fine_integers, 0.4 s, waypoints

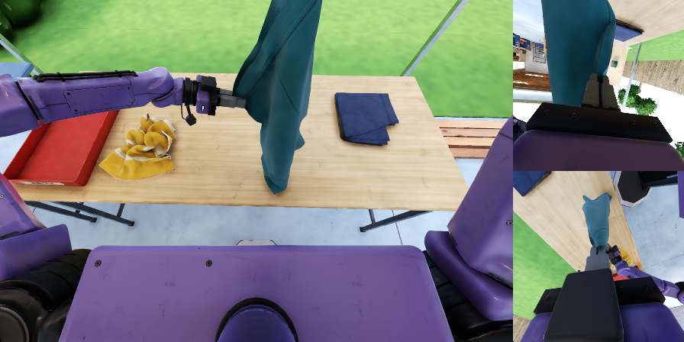R 484 -70 647, 0 1 -100, -93 36 0, 2. L 532 44 328, 15 -93 -34, 99 16 0, 7. Base. Head 0 64. Camera 112 0 734, 44 0 -90, 0 -100 0
48384,-7000,64726,-17804,25831,91,200,53184,4398,32773,13228,15541,-9298,748,0,0,0,-5,11199

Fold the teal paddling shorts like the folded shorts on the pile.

48743,-7907,64394,-15833,26637,-204,0,53270,5566,33751,14328,16441,-8482,637,0,0,1,-2,11182
